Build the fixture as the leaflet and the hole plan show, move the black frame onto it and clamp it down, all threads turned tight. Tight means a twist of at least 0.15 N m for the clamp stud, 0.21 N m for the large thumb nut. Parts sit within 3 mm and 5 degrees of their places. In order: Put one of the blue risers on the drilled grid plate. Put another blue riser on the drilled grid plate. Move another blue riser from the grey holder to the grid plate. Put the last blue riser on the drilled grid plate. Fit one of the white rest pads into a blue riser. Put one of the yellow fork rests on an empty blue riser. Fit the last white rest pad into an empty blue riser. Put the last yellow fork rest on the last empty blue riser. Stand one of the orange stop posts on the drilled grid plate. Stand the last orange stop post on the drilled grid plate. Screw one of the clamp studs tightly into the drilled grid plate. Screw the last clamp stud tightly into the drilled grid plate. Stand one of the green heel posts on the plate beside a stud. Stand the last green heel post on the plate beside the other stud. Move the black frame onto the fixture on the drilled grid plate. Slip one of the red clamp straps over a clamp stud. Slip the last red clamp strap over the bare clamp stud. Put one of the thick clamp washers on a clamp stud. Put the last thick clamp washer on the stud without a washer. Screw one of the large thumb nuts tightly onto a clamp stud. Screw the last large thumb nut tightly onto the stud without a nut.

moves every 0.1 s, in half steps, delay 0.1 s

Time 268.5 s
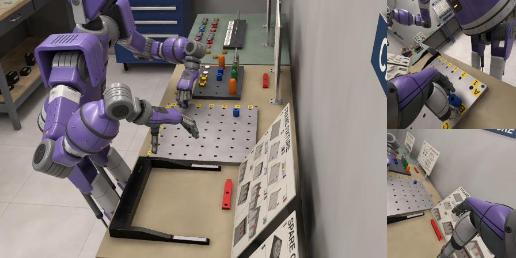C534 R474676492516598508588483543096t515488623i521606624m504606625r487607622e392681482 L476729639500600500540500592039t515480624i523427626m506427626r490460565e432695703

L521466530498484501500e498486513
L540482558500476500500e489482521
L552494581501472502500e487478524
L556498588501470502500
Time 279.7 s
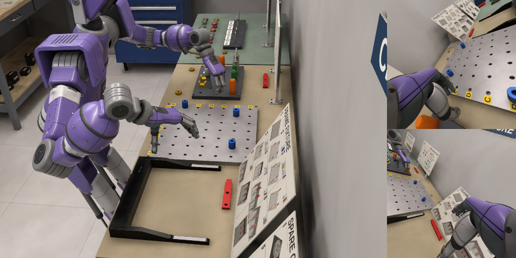C534 R474676492516598508588483543096t515488623i521606624m504606625r487607622e392681482 L508721652500600500440501580038t515480624i524426626m506426625r490460566e433684711

L515498608
L516500607
L519498611
L519498608
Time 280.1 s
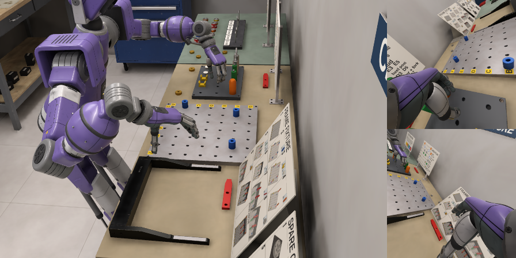C534 R474676492516598508588483543096t515488623i521606624m504606625r487607622e392681482 L511721676500600499440501580038t515480624i524426626m506426625r490460566e428676716

L521500607
L521500607
L521498607
L518508590
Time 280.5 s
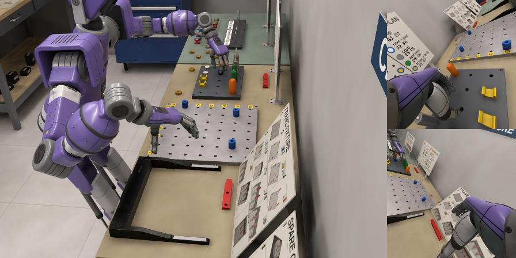C534 R474676492516598508588483543096t515488623i521606624m504606625r487607622e392681482 L515720699500600499441501580038t515480624i524426626m506426625r490460566e430674717

L511522556
L505526527
hold
hold
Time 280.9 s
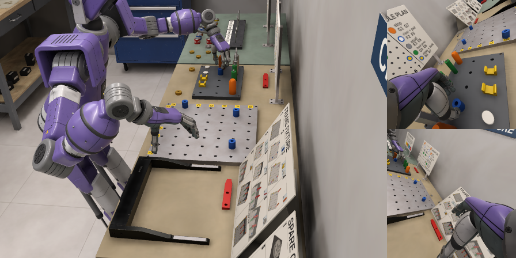C534 R474676492516598508588483543096t515488623i521606624m504606625r487607622e392681482 L517724713500600499441501580038t515480624i524426626m506426625r490460566e436675714

hold
hold
L501516502t500496500i500506500m500505500
L501530502
